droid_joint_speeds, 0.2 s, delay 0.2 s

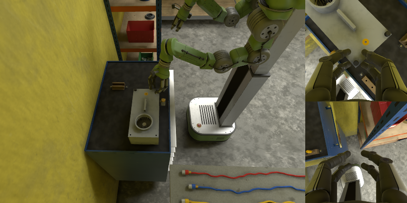R joints -6 -56 94 91 122 135 -127, 431 -196 182, 39 -9 -91, -21 -98 1, 24, tips 18 -20 147, 18 20 147, -18 20 146, -18 -20 147. L joints 4 -13 74 59 119 125 -99, 562 306 130, 29 31 -90, 71 -71 -2, 25, tips 18 20 147, 18 -20 147, -18 -21 147, -18 21 146. Torso joints 824. Base. Camera 542 920 926, 4 -55 -83, -100 -2 -3

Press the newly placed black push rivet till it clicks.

[0.00, 0.00, 0.00, 0.00, 0.00, 0.00, 0.00, 0.82, 0.000, 0.000, 0.000, 0.000, 0.000, 0.000, 0.000, 0.000, 0.000, 0.000, 0.000, 0.000, 0.00, 0.01, 0.03, -0.02, -0.03, 0.04, -0.04, 0.94, 0.000, -0.021, 0.000, 0.000, 0.019, 0.000, 0.000, 0.019, 0.000, 0.000, -0.015, 0.000, 0.000, 0.000, 0.000, 0.00]
